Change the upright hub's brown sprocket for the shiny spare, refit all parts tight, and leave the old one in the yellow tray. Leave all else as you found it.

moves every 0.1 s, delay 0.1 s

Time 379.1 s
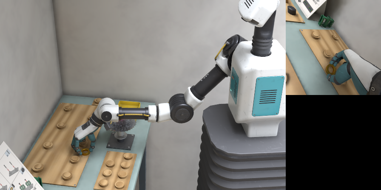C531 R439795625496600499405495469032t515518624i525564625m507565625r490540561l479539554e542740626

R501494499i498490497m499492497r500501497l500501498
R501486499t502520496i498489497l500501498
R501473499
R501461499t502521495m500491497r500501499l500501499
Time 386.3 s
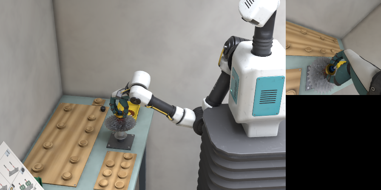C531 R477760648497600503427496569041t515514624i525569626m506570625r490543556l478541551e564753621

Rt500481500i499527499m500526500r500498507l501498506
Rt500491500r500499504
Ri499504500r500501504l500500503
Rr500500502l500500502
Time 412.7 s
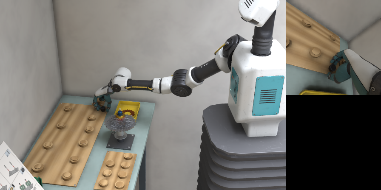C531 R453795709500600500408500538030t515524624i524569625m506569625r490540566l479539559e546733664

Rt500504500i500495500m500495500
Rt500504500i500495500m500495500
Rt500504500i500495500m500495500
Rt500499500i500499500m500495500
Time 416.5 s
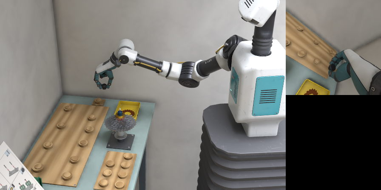C531 R458756699500600501401500511016t515531624i524562625m506561625r490543556l478542551e557729678

R512487471499478500500
R512488472500478500500
R512488471500478500500
R511487472500478500500
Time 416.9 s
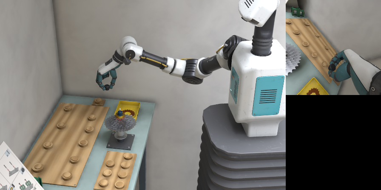C531 R462752688500600501402500482016t515531624i524562625m506561625r490543556l478542551e560728682

R511487472499478500500
R512487472499478500500
R512487472499479500500
R512488471500479500500
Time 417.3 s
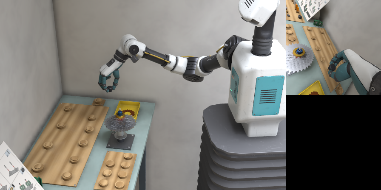C531 R466747678500600500411500455016t515531624i524562625m506561625r490543556l478542551e561726684

R512490470500478499500
R513493468500478499500
R514497466500478500500
R515502463500479500500
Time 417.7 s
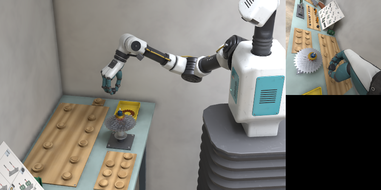C531 R471744666500600500430500429016t515531624i524562625m506561625r490543556l478542551e559727681

R516506460500479500500
R515508462499481500500
R513507469499484500500
R509504480500490500500
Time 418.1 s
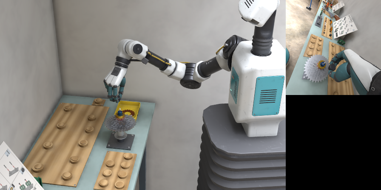C531 R476747651499600500451500413016t515531624i524562625m506561625r490543556l478542551e557733675

R505501489500495500500
hold
hold
hold
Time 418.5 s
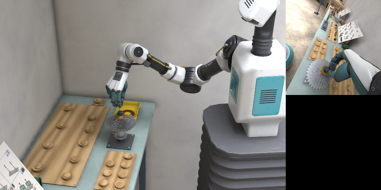C531 R478748648499600500457500410016t515531624i524562625m506561625r490543556l478542551e557734673

hold
R500499499t502519494m499490495
R500501499
R500503499500500499500
R501504499
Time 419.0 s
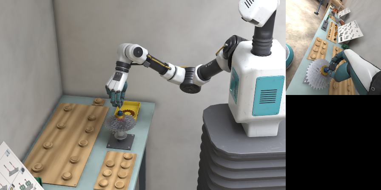C531 R478748648500600500457500410016t515530624i524562625m506561625r490543556l478542551e557734673

R501504499
R501504499
R501504499m500492497
R501504499
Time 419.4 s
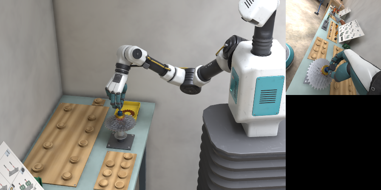C531 R478751648501600500457500410016t515530624i524562625m505561625r490543556l478542551e557735672

R501504499
R501503499
R501503499
R501503499
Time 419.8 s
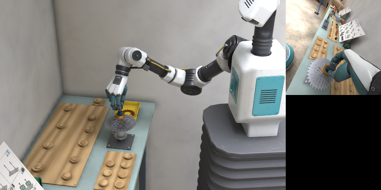C531 R478753648501600500457500410016t515530624i524562625m506561625r490543556l478542551e558736671

R501504499
hold
hold
hold
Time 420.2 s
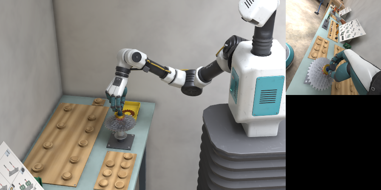C531 R478754648500600500457500410016t515530624i524562625m506561625r490543556l478542551e558736671

hold
hold
R501499500
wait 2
R501499500501515500500
R501500500501530500500
R501499500500539500500
R501499500500541500500
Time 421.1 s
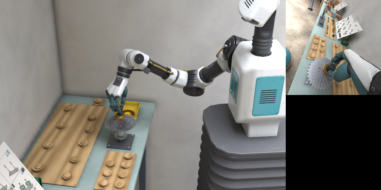C531 R478754648501600500442501418016t515531624i524562625m506561625r490543556l478542551e561738672

R501499500500541500500
R501500499501542500500t501519494m500491496
R501499499501541500500
R501499499501542500500
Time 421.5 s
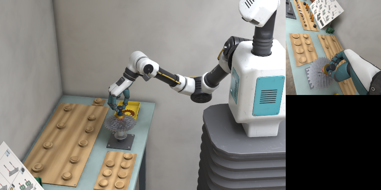C531 R478754648501600499409500459016t515531624i524562625m506561625r490543556l478542551e568744665

R501500500501541500500
R501499500501541500500
R501499499501541500500
R501499499501541500500
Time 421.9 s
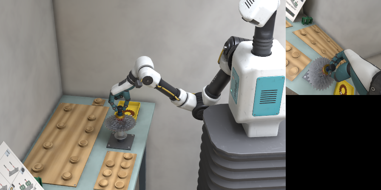C531 R478754648500600499401500512016t515530624i524562625m506561625r490543556l478542551e566752644

R501499499501540499500
R501499500501538499500
R501499499501526500500
R501499500501512500500
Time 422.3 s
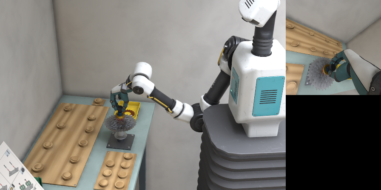C531 R478754648500600499420501560016t515530624i524562625m506561625r490543556l478542551e561752625

R501499500
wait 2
Rt501510497i499495498m500496498
Rt500499500i500499500m500499500
Rt500498500i500502500m500502500
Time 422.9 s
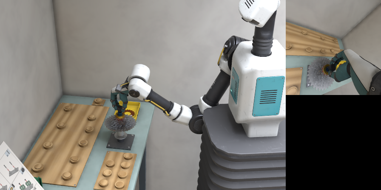C531 R478754648500600500427500569018t514529624i524562625m506561625r490543556l478542551e560752622

Rt500496500i500504500m500504500
Rt500491500i500511500m500512500r500499502l500499501
Rt501477500i500524500m500523500r500498505l501498505
Rt501480500m500521500r500499504l500498503
Rt500487500r500498506l501498505
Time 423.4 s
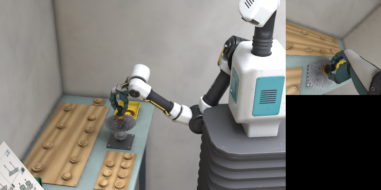C531 R478755648500600500427500568040t514519625i524574625m506573625r490542558l478541552e560752622

Ri500504500r500499505l501499504
Rl501499504
hold
Rr500500502l500500502
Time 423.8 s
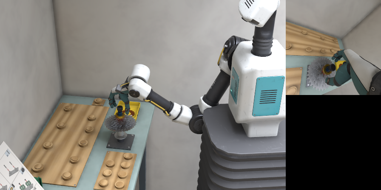C531 R478755648500600500427500568066t514506624i524588625m506587625r490541566l479539559e560752622

Rl500500501
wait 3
R501499499500498501500
R502499499501494502500
R504499499502490503500
R505499499504485504500
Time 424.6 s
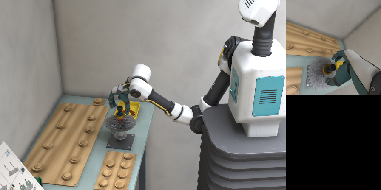C531 R478755648499600501424499565066t514506624i524588625m506587625r490541566l479539560e561752623

R506499499504482505500
R506500499504481506500
R506500499503481506500
R506501499502481506500
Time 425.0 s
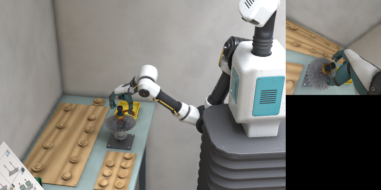C531 R480755648491599505410489543066t514506624i524588625m506587625r490541566l479539560e570756628

R506500499502480506500
R506500499502481507500
R505500499502481507500
R505500499501481507500
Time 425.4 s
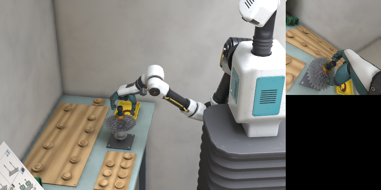C531 R481756648481598504404481519066t514506624i524588625m506587625r490541566l479539560e580757640

R505500499500483506500
R505500499500486504500
R504499499500491503500
R504499499
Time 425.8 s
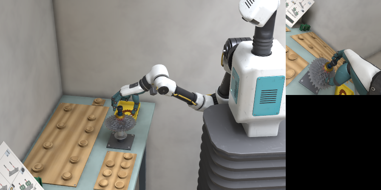C531 R483756648475597501403475501066t514506624i524588625m506587625r490541566l479539560e587755652

R504499499
R505499498
R505498503
R505499511
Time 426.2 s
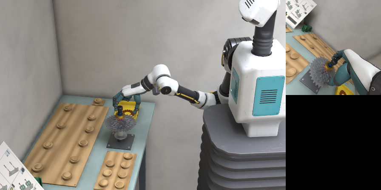C531 R484756648474597500403474499068t514506624i524589625m506588625r490541566l479539560e590753656

R507499517i499498500
R511499516500500500500i498496500
R514498508i498492500
R516498498i499491501
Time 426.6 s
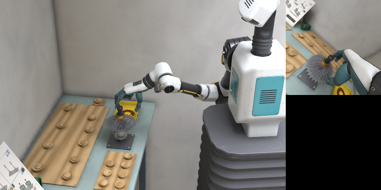C531 R486756653474597500403474499069t514506624i524593625m506587625r490541566l479539560e594748668

R514498488i500491501
R511499480i501492501
R505499476i502496500
R498499475i502500500
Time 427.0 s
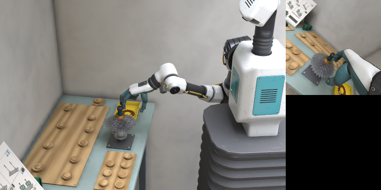C531 R492756649474597500403474500063t514506624i523582626m505587625r490541566l479539560e598751661

R493499478i501503500
R488500481i501505500m502506501
R484502488m502511502
R482503498m503515503
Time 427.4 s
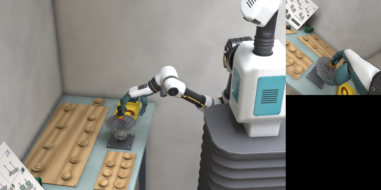C531 R490755643473596500404473500060t514506625i524586626m505576623r490541566l479539560e594756648

R483503510m502517503
R487502519m501515501
R494500524500500499500m499509500
R501499523m498501499
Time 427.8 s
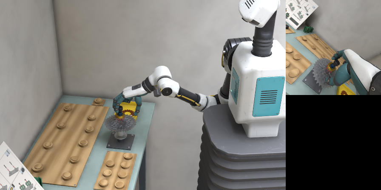C531 R484757646474597500403474499069t514506625i524587626m508594626r490541566l479539560e590755651

R507498519m498494500
R511498514i498496500m499492500
R514498506i498493500m499494500
R516498498i499492500
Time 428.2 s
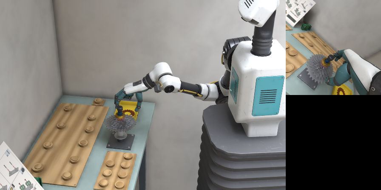C531 R487757654475597500403475499070t514506624i523592625m507588626r490541566l479539560e595746670

R514498489i500491501
R511498481
R505499475i502495501
R499500473
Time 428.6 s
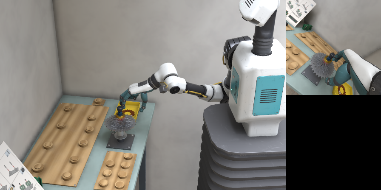C531 R492756649474597499403474499064t514506624i522583626m506588626r490541566l479539560e598751662

R493499477i502502500
R488501481i501504500
R484502489m503510501
R482503498m503515502
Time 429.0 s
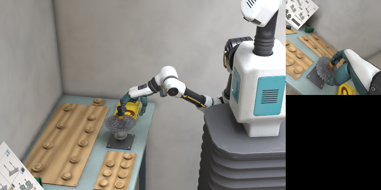C531 R490756643473596500404473500060t514506625i524585626m506577624r490541566l479539560e594756648

R483503510m502517502
R487502519m500515501
R494500523m499508500
R501499523m498500500
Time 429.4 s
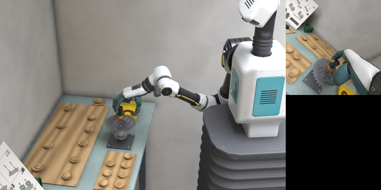C531 R484757646474597499403474499069t515506625i524587626m508594626r490541566l479539560e590755652

R507498518m498494500
R512498514i498497500m499493500
R515498506i498494500
R516498498i499492500
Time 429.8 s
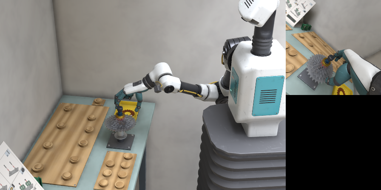C531 R486757653475597500403475499070t514506624i523593625m507589626r490541566l479539560e594748668

R514498489i500492500m500499500
R511499481i501492500
R505499475
R499499473i502500500
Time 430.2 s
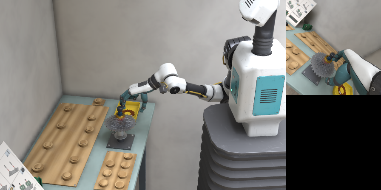C531 R492757650474597499403474500064t514506624i522582625m507588626r490541566l479539560e598748667

R493499477i502502500
R488500481i501504500m502506500
R484502488i501504500m502511501
R482503498m502515502
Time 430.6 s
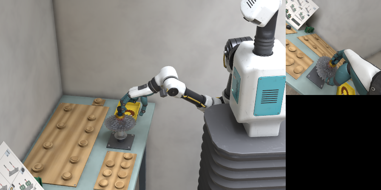C531 R490756642473596499404473499060t515506625i524586625m506576623r490541566l479539560e593757646

R483503509m502518502
R487502519m500515501
R493500519
R498499511m498501500
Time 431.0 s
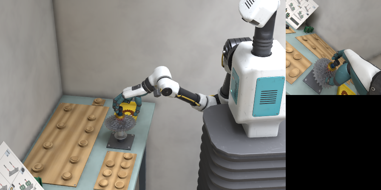C531 R484757646474597499403474498069t515506625i524587625m508594625r490541566l479539560e590755651

Rm499494500
Rm499493500
hold
Ri499498501m500497500
